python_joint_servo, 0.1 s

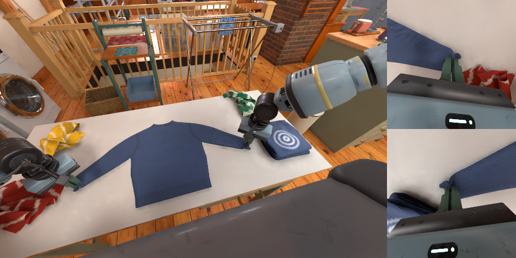R joints -34 135 24 110 100 -43 90, 451 -335 815, 0 1 -100, 66 75 1, 4. L joints 80 64 -67 110 -108 86 -98, 452 351 815, 1 0 -100, -62 78 -1, 5. Torso joints 411. Base. Head -15 50. Camera 185 -20 1313, 62 -17 -77, -26 -97 0
right.servo_j([-0.585, 2.365, 0.415, 1.921, 1.751, -0.743, 1.564])
right.gripper.move(0.004)
left.servo_j([1.397, 1.115, -1.161, 1.911, -1.881, 1.496, -1.717])
left.gripper.move(0.005)
torso.move(0.411)
base.move(0.000, 0.000, 0.000)
head.move(-0.261, 0.873)

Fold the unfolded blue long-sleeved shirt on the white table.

right.servo_j([-0.591, 2.361, 0.428, 1.922, 1.746, -0.756, 1.555])
right.gripper.move(0.000)
left.servo_j([1.393, 1.112, -1.164, 1.906, -1.883, 1.490, -1.719])
left.gripper.move(0.006)
